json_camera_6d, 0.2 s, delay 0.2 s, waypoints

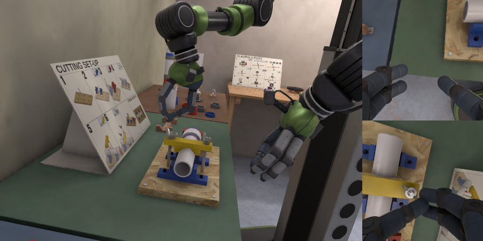R -28 -8 658, -35 93 12, -91 -31 -27, 0, tips 0 -2 137, 12 5 142, -12 4 142. L 153 89 503, -60 78 15, 10 -12 99, 37, tips 0 28 145, 12 -27 147, -12 -27 147. Base. Camera 1135, 11 -95 -31
{"right": {"position": [-0.028, -0.008, 0.658], "rotation": [0.219, 0.201, -0.955, -0.910, -0.311, -0.274], "gripper": 0.000, "thumb": [0.000, -0.002, 0.137], "index": [0.012, 0.005, 0.142], "middle": [-0.012, 0.004, 0.142]}, "left": {"position": [0.153, 0.089, 0.503], "rotation": [-0.792, -0.611, 0.004, 0.096, -0.119, 0.988], "gripper": 0.037, "thumb": [0.000, 0.028, 0.145], "index": [0.012, -0.027, 0.147], "middle": [-0.012, -0.027, 0.147]}, "base": [0.000, 0.000, 0.000]}

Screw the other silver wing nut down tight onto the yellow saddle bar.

{"right": {"position": [-0.027, -0.007, 0.657], "rotation": [0.855, 0.175, -0.488, -0.479, -0.092, -0.873], "gripper": 0.016, "thumb": [0.000, -0.018, 0.145], "index": [0.012, 0.016, 0.146], "middle": [-0.012, 0.016, 0.146]}, "left": {"position": [0.154, 0.089, 0.504], "rotation": [-0.795, -0.607, 0.012, 0.102, -0.115, 0.988], "gripper": 0.038, "thumb": [0.000, 0.027, 0.145], "index": [0.012, -0.026, 0.147], "middle": [-0.012, -0.027, 0.147]}, "base": [0.000, 0.000, 0.000]}
